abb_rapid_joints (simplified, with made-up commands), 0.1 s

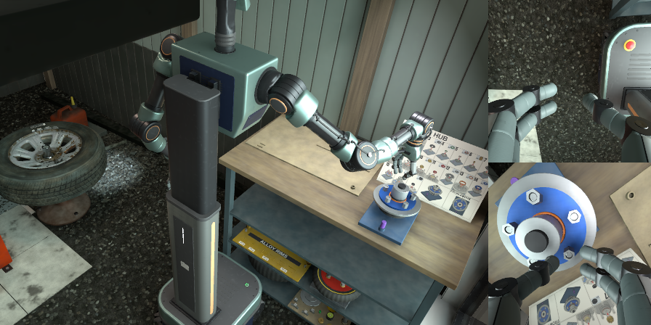R joints 24 47 71 43 -100 -72, 487 -573 1045, 0 -1 -100, 53 85 -1, 23, tips 0 -21 146, 12 20 147, -12 19 147. L joints -32 8 73 0 -41 90, 105 329 659, -2 12 -99, -8 -99 -12, 30, tips 0 24 145, 12 -23 147, -12 -23 147. Torso joints 886. Base. Camera -906 -781 2028, 64 45 -62, 61 -79 6
T_ROB_R: MoveAbsJ [23.6,47.2,70.6,42.6,-99.7,-72.1], v10, fine, tool0;
T_ROB_R: g_MoveTo 23.1;
T_ROB_R: Set_thumb [0.0,-20.6,145.9];
T_ROB_R: Set_index [11.5,19.7,146.8];
T_ROB_R: Set_middle [-11.5,19.5,146.7];
T_ROB_L: MoveAbsJ [-32.3,8.2,72.5,0.1,-41.4,89.5], v10, fine, tool0;
T_ROB_L: g_MoveTo 29.5;
T_ROB_L: Set_thumb [0.0,24.0,145.4];
T_ROB_L: Set_index [11.5,-22.7,146.7];
T_ROB_L: Set_middle [-11.5,-22.7,146.7];
Set_torso [885.8];
Set_base [0.0,0.0,0.0];

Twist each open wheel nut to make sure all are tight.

T_ROB_R: MoveAbsJ [15.6,50.6,79.6,48.9,-99.1,-50.4], v400, fine, tool0;
T_ROB_R: g_MoveTo 23.3;
T_ROB_R: Set_thumb [0.0,-20.8,145.9];
T_ROB_R: Set_index [11.5,19.5,146.7];
T_ROB_R: Set_middle [-11.5,19.7,146.7];
T_ROB_L: g_MoveTo 29.7;
T_ROB_L: Set_thumb [0.0,24.3,145.5];
T_ROB_L: Set_index [11.5,-23.0,146.8];
T_ROB_L: Set_middle [-11.5,-23.0,146.8];
Set_base [-0.1,0.0,0.0];
